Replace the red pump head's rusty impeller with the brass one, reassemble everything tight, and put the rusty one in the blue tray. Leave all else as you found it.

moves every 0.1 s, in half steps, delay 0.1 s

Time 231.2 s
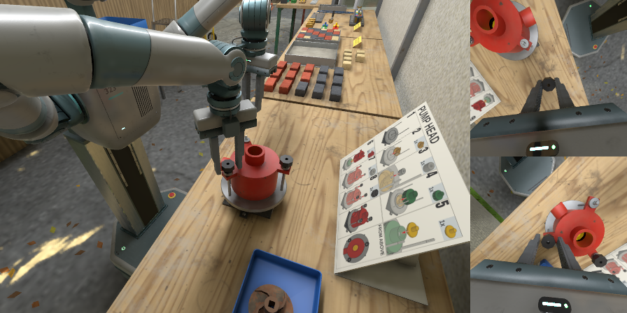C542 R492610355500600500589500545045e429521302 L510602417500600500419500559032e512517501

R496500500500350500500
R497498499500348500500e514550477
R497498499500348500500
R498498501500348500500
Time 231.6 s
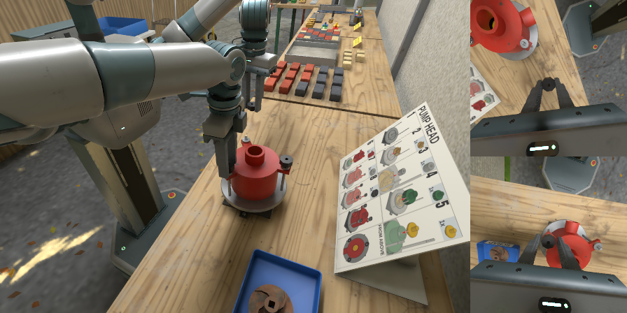C542 R492610355500600500523500597045e431529297 L510602417500600500419500559032e512516501

R498498501502348499500e512546482
R498498501500348500500
R497498499500348500500
R497498499500348500500e512542490
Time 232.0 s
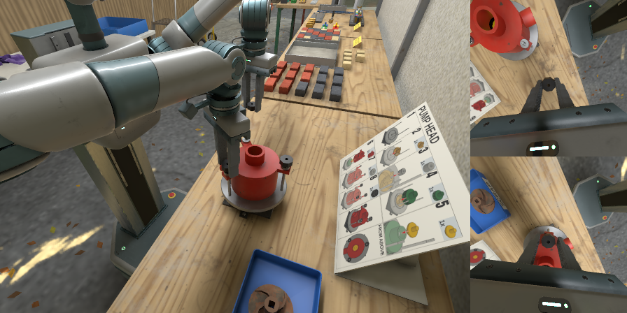C542 R492610355500600500439500579045e433536294 L510602417500600500419500559032e512516501

R497500499500350500500
R498498501500352500500
R498498501500354500500e512538492
R498498501500354500500
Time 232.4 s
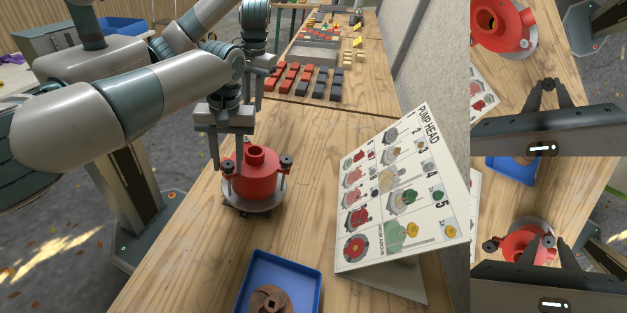C542 R492610355500600500400500503045e435543292 L510603417500600500419500559032e512516501

R497498499500354500500
R496500500500356500500e511536495
R497498499500356500500
R498498501500356500500e511530498
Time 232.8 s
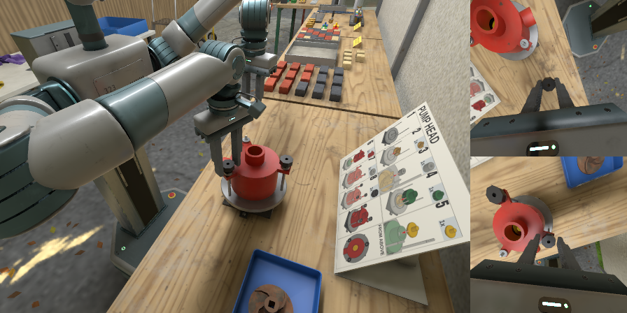C542 R492610355500600500432500427045e436549291 L510602417500600500419500559032e512516501

R498498501500368500500
R498498501500410500500
R498498501500456500460
R497498499499486498460
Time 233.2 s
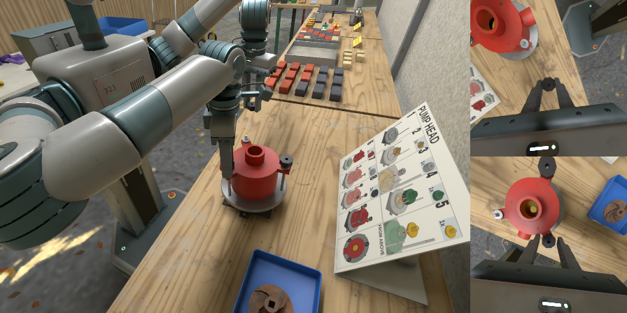C542 R492610355500600501501501400045e438554291 L510603417500600500419500559032e512516501

R497498499499498498464
hold
hold
hold
R497498502500548500500
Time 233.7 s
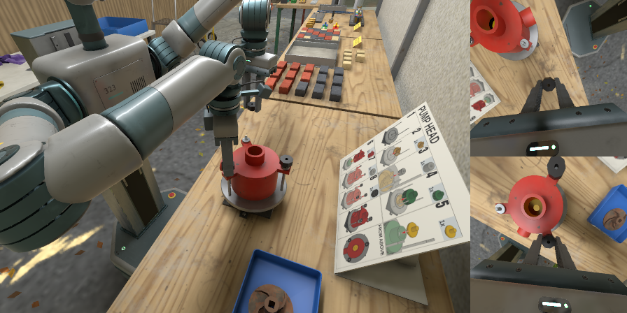C542 R492610355500600501507501400033e438554291 L510603417500600500419500559032e512516501

R497498502498594501500e495476503
R497498502498630501500
R497498502498640501500
R497498502498644501500
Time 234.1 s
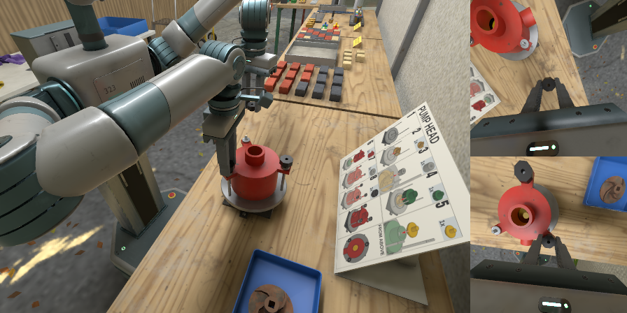C542 R492610355500600501456501410033e437551291 L510603417500600500419500559032e512516501

R497498502498644501500e492466505
R497498502498646501500
R497498502498646501500 L498498501
R497498502500646500500e494468509
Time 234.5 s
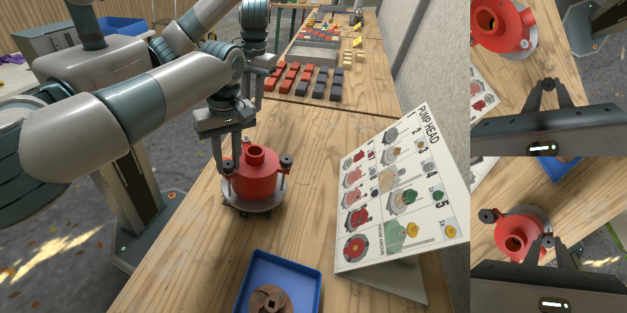C542 R492610355500600500404501473033e435546292 L510602417500600500419500559032e512516501

R497498502500648500500
R497498502501650502500e492460513
R497498502501652502500
R497498502500652500500
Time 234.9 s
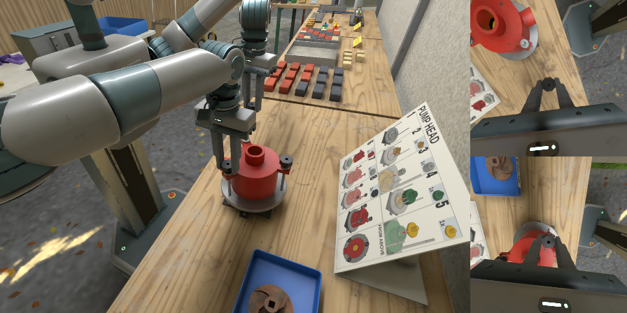C542 R492610355500600500417500556033e434540293 L510603417500600500419500559032e512516501

R497498502500652500500
R497498502500652500500e492458517
R497498502502654499500
R498498501502654499500e491454523
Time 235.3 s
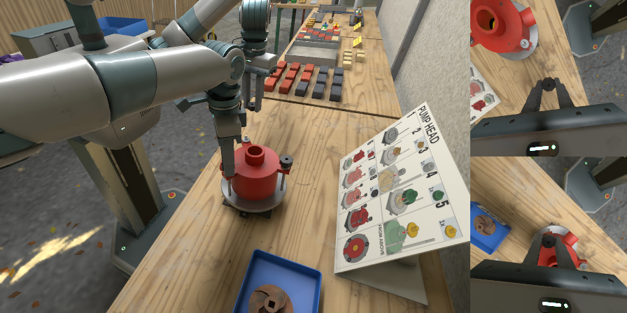C542 R492610355500600500491501600033e432533296 L510602417500600500419500559032e512516501

R498498501502652499500
R498498501502652499500
R498498501502652499500e491452530
R498498501502652499500
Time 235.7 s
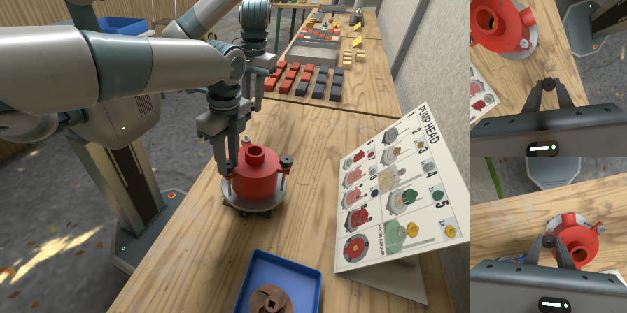C542 R492610355500600500572500569033e430524300 L510602417500600500419500559032e512516501

R498498501502652499500
R498498501502622499500
R497498499502574499513
R497498499499510498500
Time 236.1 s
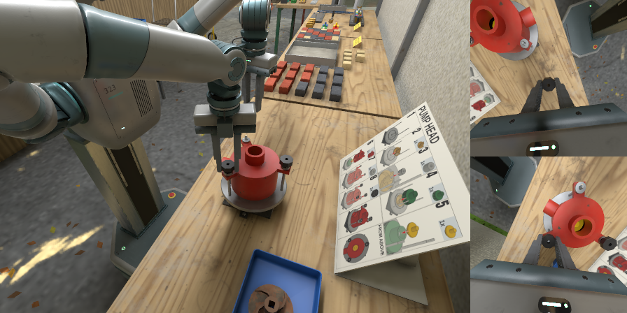C542 R492610355499600500600501496038e428516305 L510602417500600500419500559032e512516501

R497498499499454498500
R497498499500408500500
R498498501500378500500e511546469
R497498499500360500500
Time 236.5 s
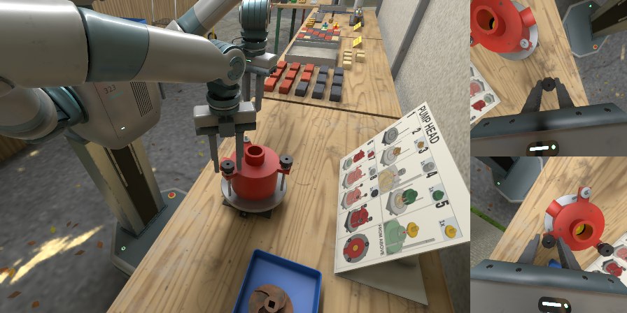C542 R492610356500600500597500522046e429517304 L510602417500600500419500559032e512516501

R497498499500352500500
R498498501500348500500e512552471
R498500501500348500500
R498500501500348500500
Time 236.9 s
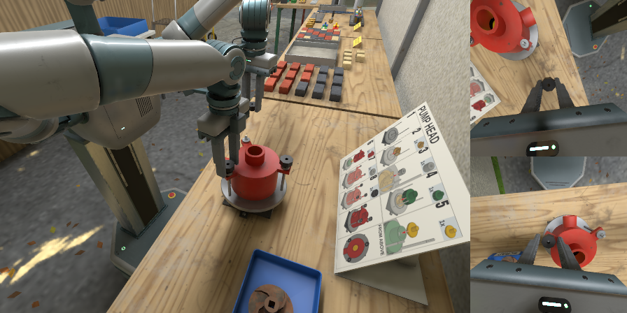C542 R492610355500600500546500589046e430526299 L510602417500600500419500559032e512516501

R497500499500348500500e513548480
R497498499500348500500
R497498499500348500500
R498498501500348500500e512544485
